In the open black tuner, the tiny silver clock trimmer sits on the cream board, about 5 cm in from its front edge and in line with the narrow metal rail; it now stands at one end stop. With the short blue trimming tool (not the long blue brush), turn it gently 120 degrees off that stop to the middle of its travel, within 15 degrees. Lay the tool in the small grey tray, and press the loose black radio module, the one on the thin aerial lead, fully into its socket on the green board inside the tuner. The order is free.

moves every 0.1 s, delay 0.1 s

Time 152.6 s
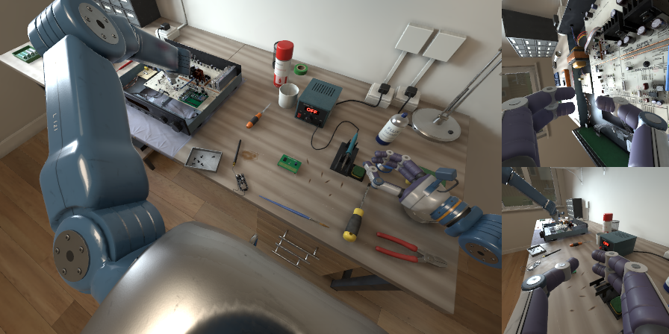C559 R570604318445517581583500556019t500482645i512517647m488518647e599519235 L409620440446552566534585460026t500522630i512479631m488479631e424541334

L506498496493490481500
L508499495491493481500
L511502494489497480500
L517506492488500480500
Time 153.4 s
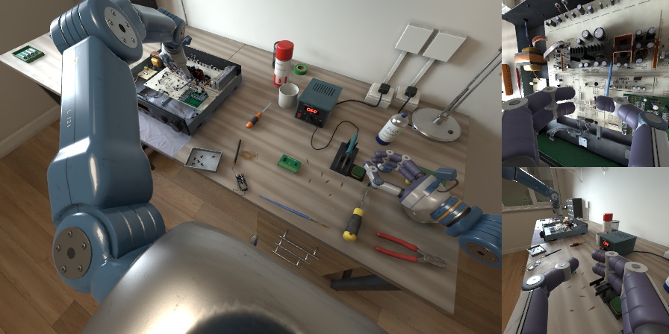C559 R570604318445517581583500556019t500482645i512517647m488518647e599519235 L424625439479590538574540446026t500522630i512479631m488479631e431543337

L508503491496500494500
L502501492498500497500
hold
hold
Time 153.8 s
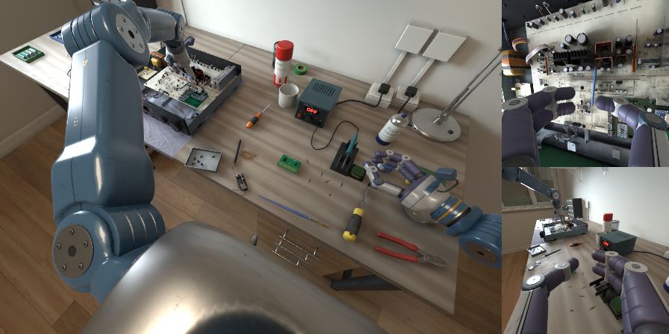C559 R570604318445517581583500556019t500482645i512517647m488518647e599519235 L427627438484592535575534444026t500522630i512479631m488479631e432544337

hold
hold
L497493492498500499500t500503500i500497500m500497500
L497488490497500497500t500505500i500495500m500495500
L496485488496500497500t500505500i500495500m500495500
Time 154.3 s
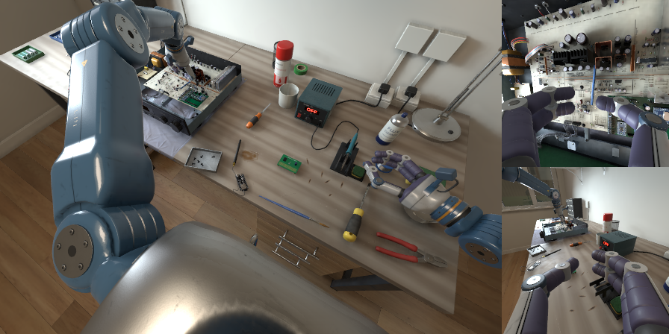C559 R570604318445517581583500556019t500482645i512517647m488518647e599519235 L427626437486593533576532443029t500523629i512478631m488478631e432544337

L495484487496500497500t500504500i500496500m500496500
L496487488496500497500t500503500i500497500m500497500
L497491490497500498500
L497495492
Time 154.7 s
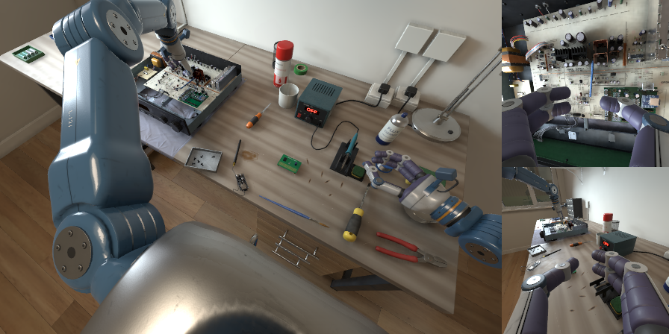C559 R570604318445517581583500556019t500482645i512517647m488518647e599519235 L427620435491595528576525441038t500528629i512473631m488473631e430543337

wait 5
L498499493
hold
hold
hold
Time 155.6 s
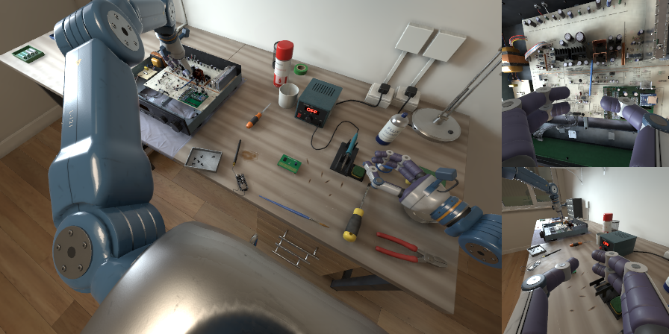C559 R570604318445517581583500556019t500482645i512517647m488518647e599519235 L427620435491596528576524440040t500529629i512472631m488472631e430543337

Lt500502502i500498502m500498502
Lt500511511i500489510m500488510
Lt500524516i500472516m500472516
Lt500537513i500466513m500466513
Lt500531506i500471506m500471506
Lt500521500i500483501
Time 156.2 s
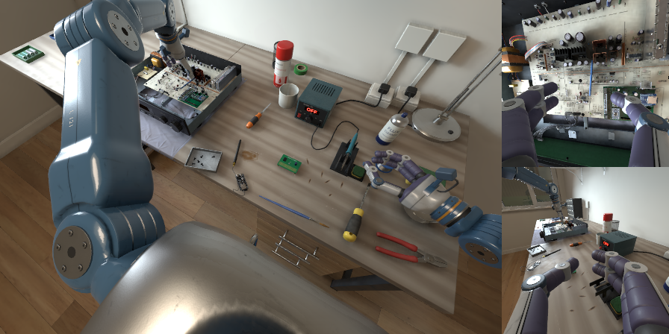C559 R570604318445517581583500556019t500482645i512517647m488518647e599519235 L427620435491596528576524440103t500560647i512440647m488440647e430543337

Lt500510499i500490499m500490499
hold
hold
Lt500489500i500511500m500512500
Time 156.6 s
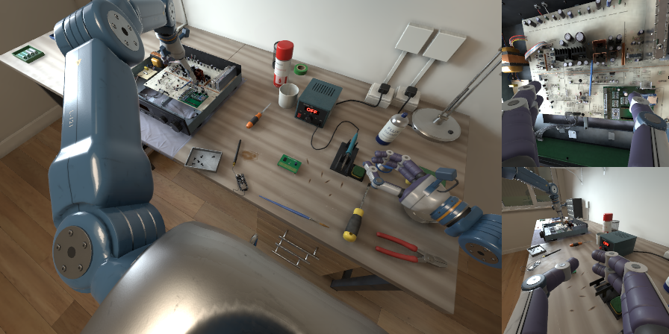C559 R570604318445517581583500556019t500482645i512517647m488518647e599519235 L427620435491596528576524440126t500575646i512427647m488426647e430543337

Lt500488500m500512500
Lt500490499i500510499m500510499
Lt500493499i500509499m500510499
Lt500494500i500510500m500511500
